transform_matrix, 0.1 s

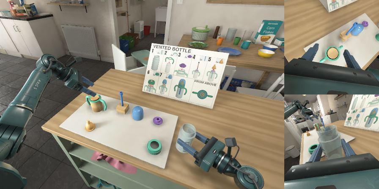R 458 -57 71, 54 83 -9, 84 -55 0, 59. L 570 411 134, 40 -51 -76, -79 -61 0, 82. Base. Head 16 38. Camera 112 23 529, 76 21 -62, 27 -96 0
right matrix: 0.051 0.838 0.543 0.458 0.077 -0.545 0.835 -0.057 0.996 -0.001 -0.092 0.071; gripper: 0.059
left matrix: 0.467 -0.791 0.396 0.570 -0.603 -0.612 -0.512 0.411 0.647 0.000 -0.763 0.134; gripper: 0.082
base: 0.000 0.000 0.000
head: 0.275 0.669

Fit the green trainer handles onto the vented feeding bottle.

right matrix: 0.052 0.839 0.542 0.458 0.084 -0.545 0.835 -0.056 0.995 0.002 -0.099 0.067; gripper: 0.046
left matrix: 0.467 -0.791 0.395 0.567 -0.603 -0.612 -0.512 0.407 0.647 0.001 -0.763 0.127
